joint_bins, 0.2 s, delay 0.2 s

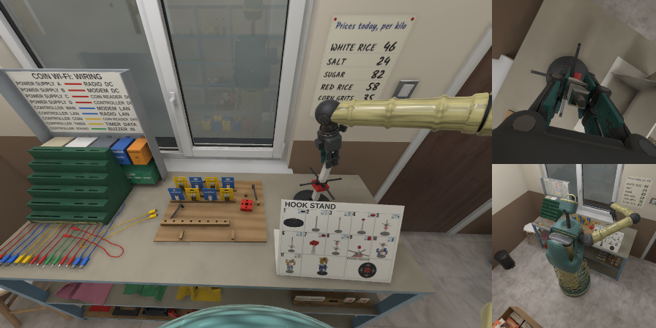R joints 123 49 53 107 -88 -85 130, 738 -342 301, 8 -32 -95, -98 -21 -1, 24. Torso joints 657. Base. Camera 136 0 771, 77 1 -63, 1 -100 0

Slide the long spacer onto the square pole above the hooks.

127 128 128 128 127 129 129 1 128 128 128 128
